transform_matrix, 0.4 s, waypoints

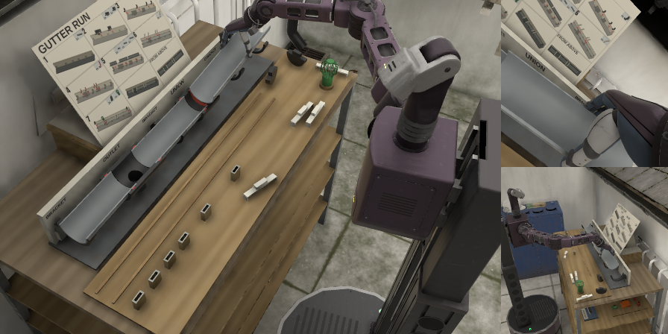R 554 -474 164, 0 4 -100, 98 -20 0, 79, tips 13 -9 103, 18 84 106, 3 82 105, -10 82 102, -23 80 90. Base. Camera 150 750 1116, 18 -63 -75, -96 -29 2
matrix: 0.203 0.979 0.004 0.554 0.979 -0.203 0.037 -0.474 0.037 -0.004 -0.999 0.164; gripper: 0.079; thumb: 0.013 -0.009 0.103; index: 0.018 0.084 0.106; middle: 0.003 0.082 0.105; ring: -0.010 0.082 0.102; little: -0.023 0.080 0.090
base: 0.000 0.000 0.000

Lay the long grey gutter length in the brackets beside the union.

matrix: 0.211 0.978 0.003 0.574 0.977 -0.211 0.038 -0.510 0.038 -0.005 -0.999 0.125; gripper: 0.065; thumb: 0.012 0.011 0.106; index: 0.017 0.075 0.108; middle: 0.004 0.078 0.105; ring: -0.010 0.078 0.103; little: -0.024 0.081 0.090
